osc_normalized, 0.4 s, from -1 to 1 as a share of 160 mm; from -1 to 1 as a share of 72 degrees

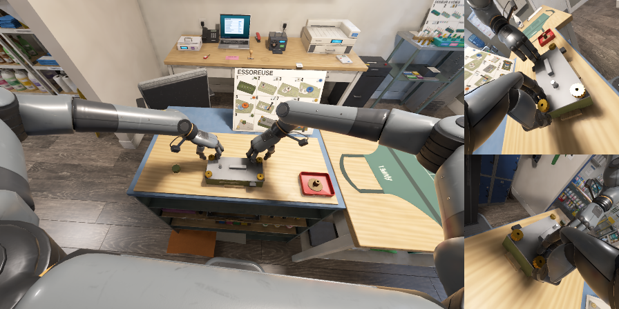R 532 -64 83, 0 1 -100, -36 93 0, 33, tips 16 22 124, 26 71 125, 6 71 125, -13 40 66. L 524 142 81, -1 1 -100, -24 97 1, 33, tips 17 -22 124, 26 -71 124, 6 -72 124, -13 -40 66. Base. Head 6 53. Camera 124 9 643, 60 6 -80, 10 -99 0

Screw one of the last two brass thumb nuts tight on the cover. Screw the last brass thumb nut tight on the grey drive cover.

[-0.005, 0.000, 0.004, 0.002, 0.000, 0.262, 0.29, 0.000, 0.000, 0.000, 0.000, 0.000, 0.000, 0.000, 0.000, 0.000, 0.000, 0.000, 0.000, -0.008, -0.019, -0.005, -0.003, -0.001, 0.257, 0.31, 0.000, 0.000, 0.000, 0.000, 0.000, 0.000, 0.000, 0.000, 0.000, 0.000, 0.000, 0.000, 0.000, 0.000, 0.000, 0.000, 0.000]
